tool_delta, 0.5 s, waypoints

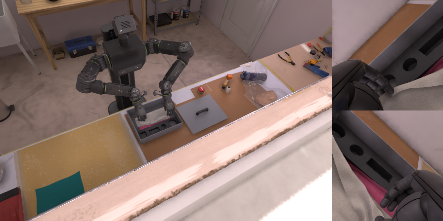R -78 1176 737, 3 100 2, 46 0 -89, 15, tips 14 28 103, 17 54 105, 4 57 105, -10 56 102, -23 58 92. L 87 1169 780, -3 100 -2, -41 0 91, 28, tips 13 -19 105, 17 -59 106, 3 -60 105, -11 -60 102, -23 -62 92. Base. Camera 1248, 6 83 56, 100 -7 0

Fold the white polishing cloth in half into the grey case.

R517484496503501532495t499501501i500496501m500494500r500494500l500494500 L478505463500500500501t500500500i500500500m500500500r500500500l500500500 B500500500
